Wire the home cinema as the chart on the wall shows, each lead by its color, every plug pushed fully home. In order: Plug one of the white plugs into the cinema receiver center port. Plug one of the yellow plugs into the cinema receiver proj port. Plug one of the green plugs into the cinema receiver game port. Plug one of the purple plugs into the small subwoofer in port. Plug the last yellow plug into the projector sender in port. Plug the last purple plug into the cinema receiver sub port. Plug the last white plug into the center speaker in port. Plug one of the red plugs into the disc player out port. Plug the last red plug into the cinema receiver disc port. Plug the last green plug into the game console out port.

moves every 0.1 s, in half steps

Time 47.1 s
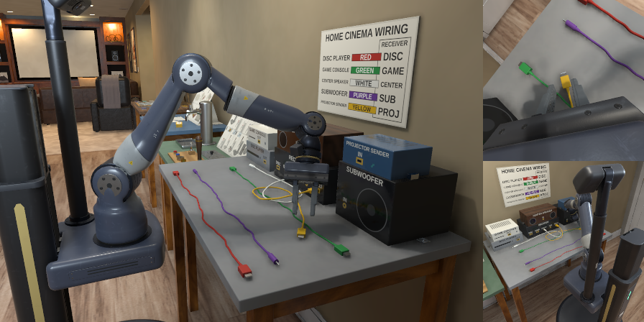C515 R538592457488588453403500524033e468504485

R493538491500508500500
R491546489500508500500
R493544489
R497530494500502498500
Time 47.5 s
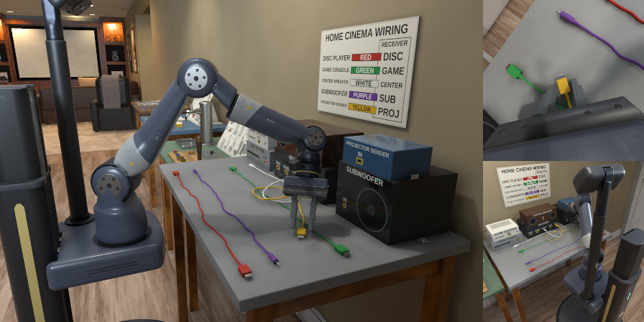C515 R536602454486588454404500529033e471507484

R498518498
R498510498
hold
R500500500500500500467
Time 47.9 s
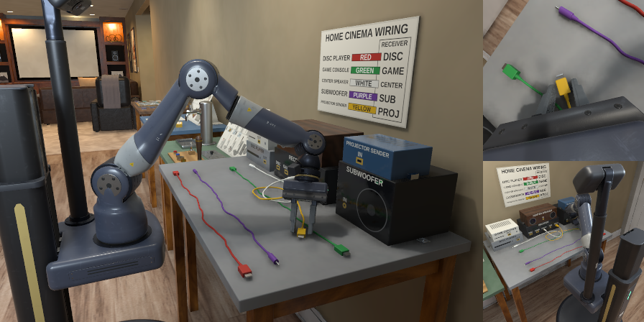C515 R536603454486588454404500529031e472508483

hold
R498500500
hold
hold
hold
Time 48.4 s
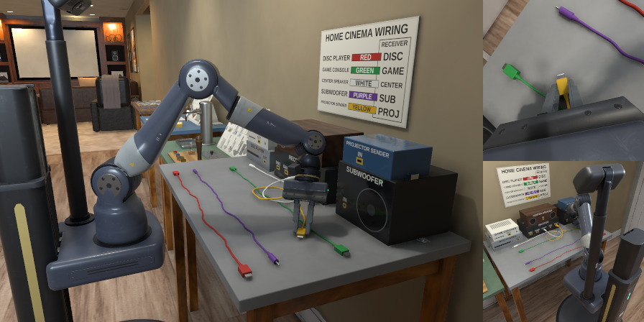C515 R537603454486588454404500529020e472508483

R502494500500496500500
R506488499500492500500
R514480500500486500500
R522476501500480500500
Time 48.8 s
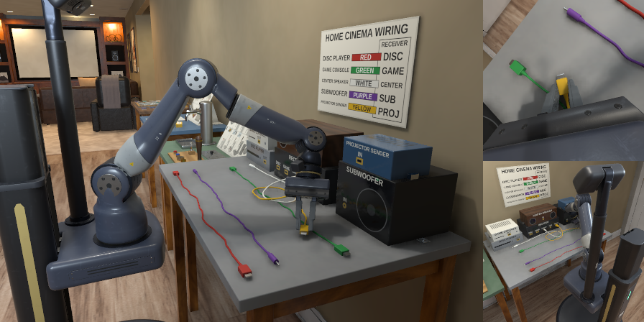C515 R538601454489588453403500523020e471507484

R526480503500472500500
R530488504500468500500
R532494502500466500500
R532496502500466500500
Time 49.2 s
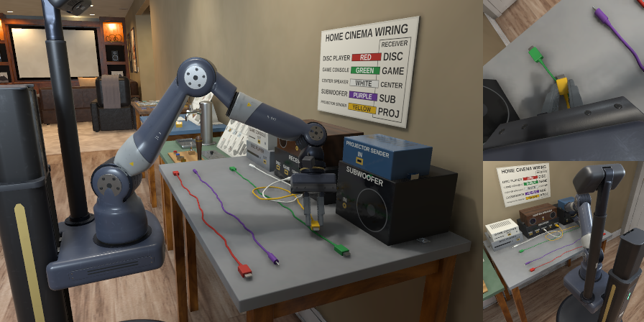C515 R546598455501588452400499498020e470507484

R530498502500466498500
R532498502500466498500
R532498502500466500500
R530500502500468500500
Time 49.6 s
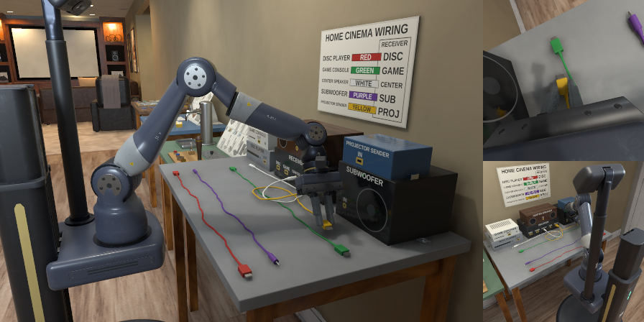C515 R553598455513588454404500472020e470507484

R524504501500474500500
R518510502500482500500
R514514502
R510516501
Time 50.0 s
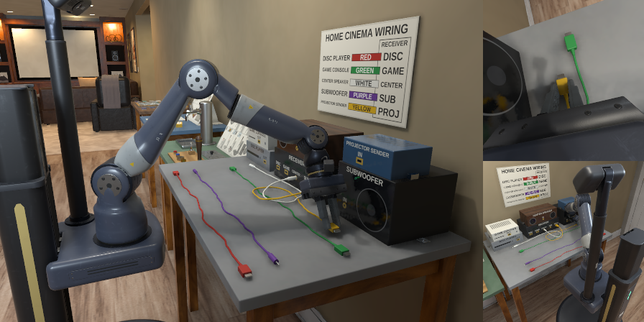C515 R557601456518588455407499462020e472508484

R506512501
R502508500
hold
hold
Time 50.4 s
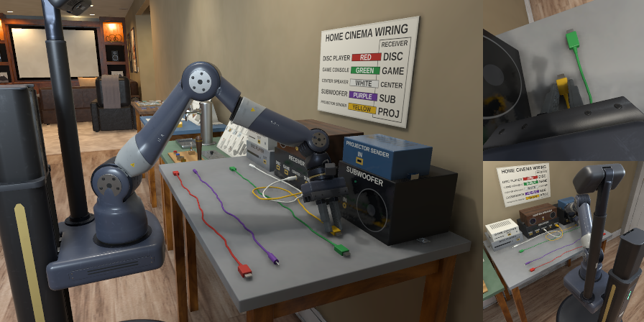C515 R558603456518588455407500462020e473509484

hold
R500498500502500500513
hold
hold
R498500500
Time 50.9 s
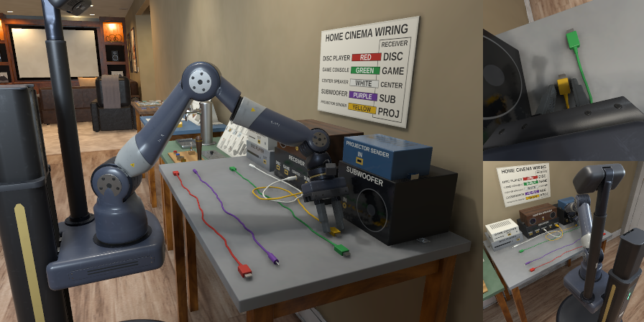C515 R558603456518588456407500462033e473509484

hold
hold
hold
R498494500
R498488498
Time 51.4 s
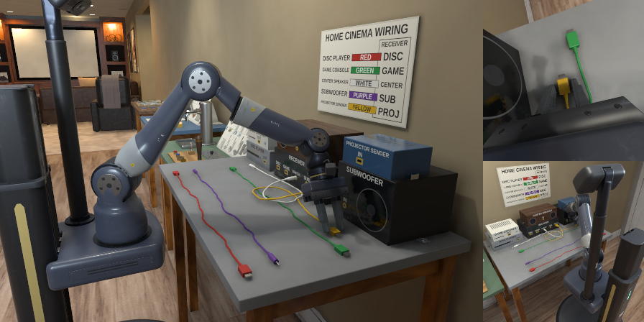C515 R558603456518588456407500462033e473509484

R495480493
R490474485498500498500
R487468470
R487466458
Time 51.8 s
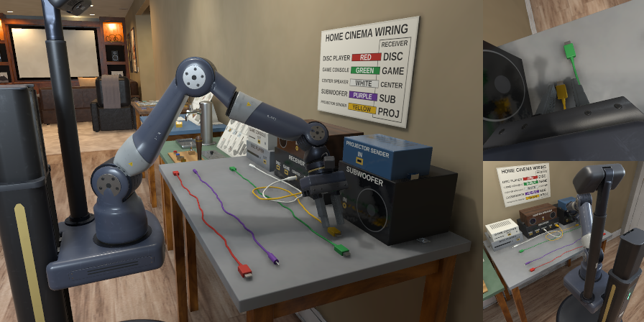C515 R556597453519587455407500462033e470507482

R488470448498502500500
R491472443
R494480445
R498486451
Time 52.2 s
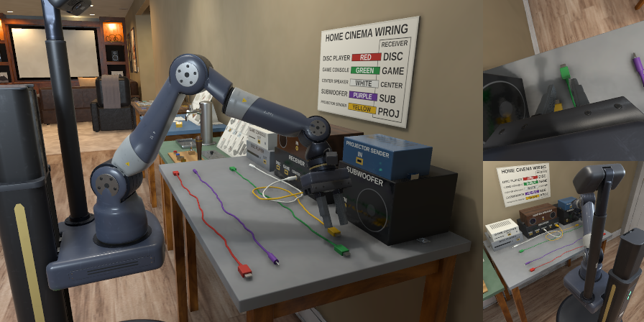C515 R555592440518587455407500463033e468505478

R500492464498502500500
R503496478
R501498490
hold
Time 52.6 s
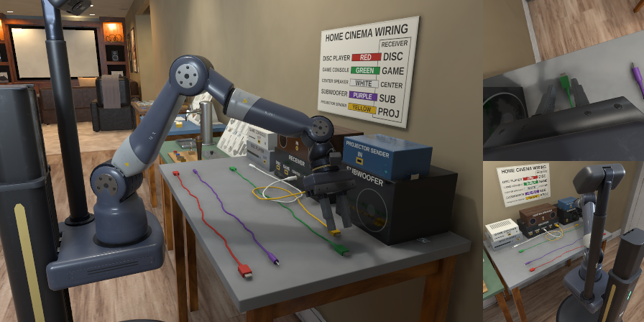C515 R555591435518587454407500464033e468506476

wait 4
R498510498
R501522494
R503538490
R503546490
